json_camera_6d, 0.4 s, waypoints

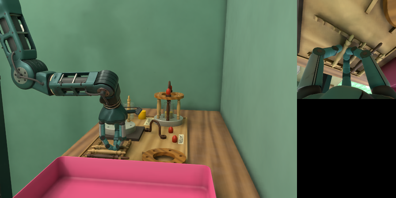R -118 165 930, 0 98 21, -14 20 -97, 6, tips 0 -22 152, 5 3 150, -5 3 152. Base. Camera 387, 1 -98 -21
{"arm": {"position": [-0.118, 0.165, 0.930], "rotation": [0.990, 0.031, -0.134, -0.138, 0.203, -0.969], "gripper": 0.006, "thumb": [0.000, -0.022, 0.152], "index": [0.005, 0.003, 0.150], "middle": [-0.005, 0.003, 0.152]}, "base": [0.000, 0.000, 0.000]}

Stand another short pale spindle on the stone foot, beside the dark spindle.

{"arm": {"position": [-0.119, 0.121, 0.938], "rotation": [0.965, -0.245, -0.097, -0.022, 0.295, -0.955], "gripper": 0.025, "thumb": [0.000, 0.006, 0.137], "index": [-0.023, -0.014, 0.125], "middle": [0.026, -0.015, 0.123]}, "base": [0.000, 0.000, 0.000]}
